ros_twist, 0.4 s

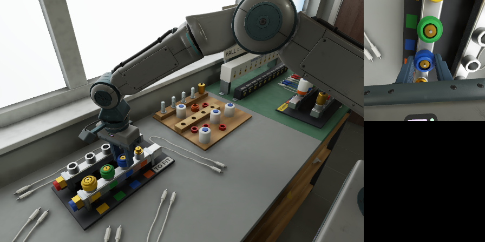R 649 277 92, 0 0 -100, 96 27 0, 36. Base. Camera 188 502 571, 58 -58 -58, -71 -70 0

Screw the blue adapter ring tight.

twist: {linear: {x: 0.000, y: 0.001, z: -0.001}, angular: {x: 0.01, y: 0.01, z: -2.09}}
gripper: {position: 0.030}
cmd_vel: {linear: {x: 0.000, y: 0.000}, angular: {z: 0.000}}
